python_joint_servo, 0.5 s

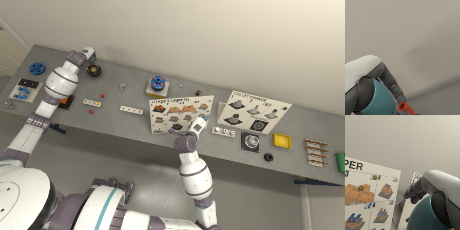R joints 4 65 19 134 24 -81 60, 568 -517 246, 30 -17 -94, 81 -48 35, 119, tips 21 -14 152, 30 130 154, 6 130 155. L joints 61 26 -26 83 13 -76 34, 913 290 136, 15 6 -99, -96 -24 -16, 4, tips 22 -41 153, 24 -75 155, 9 -55 79. Torso joints 520. Base. Camera 231 -329 1169, 37 -3 -93, 20 -97 11
right.servo_j([0.069, 1.129, 0.327, 2.336, 0.424, -1.409, 1.041])
right.gripper.move(0.119)
right.move_thumb(0.021, -0.014, 0.152)
right.move_index(0.030, 0.130, 0.154)
right.move_middle(0.006, 0.130, 0.155)
left.servo_j([1.072, 0.447, -0.456, 1.452, 0.227, -1.329, 0.586])
left.gripper.move(0.004)
left.move_thumb(0.022, -0.041, 0.153)
left.move_index(0.024, -0.075, 0.155)
left.move_middle(0.009, -0.055, 0.079)
torso.move(0.520)
base.move(0.000, 0.000, 0.000)

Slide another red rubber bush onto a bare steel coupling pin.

right.servo_j([0.069, 1.128, 0.328, 2.336, 0.425, -1.408, 1.041])
right.move_thumb(0.021, -0.013, 0.152)
left.servo_j([1.065, 0.444, -0.458, 1.447, 0.209, -1.319, 0.598])
left.gripper.move(0.000)
left.move_thumb(0.023, -0.051, 0.150)
left.move_index(0.025, -0.066, 0.152)
